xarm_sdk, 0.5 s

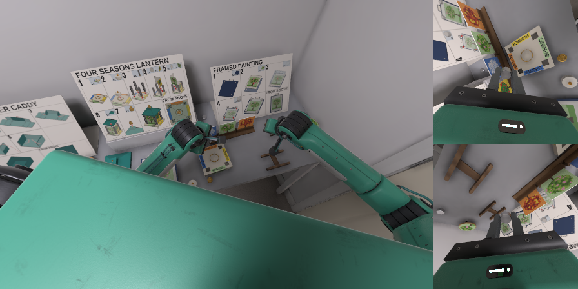R 576 -101 171, 48 13 -87, 0 99 15, 24. L 466 149 167, 48 -12 -87, -87 8 -49, 24. Base. Camera 119 17 772, 48 13 -87, 26 -97 0
right.set_servo_cartesian([576.4, -101.0, 170.5, 170.0, 28.1, 175.3])
right.set_gripper_position(186)
left.set_servo_cartesian([466.1, 149.2, 167.4, -150.3, -3.8, -97.6])
left.set_gripper_position(186)
base.move(0.0, 0.0, 0.0)

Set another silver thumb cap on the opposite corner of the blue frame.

right.set_servo_cartesian([576.1, -101.0, 170.7, 170.1, 28.1, 175.4])
right.set_gripper_position(0)
left.set_servo_cartesian([466.0, 149.2, 167.6, -150.3, -3.8, -97.6])
left.set_gripper_position(0)
base.move(1.1, -5.8, 4.7)
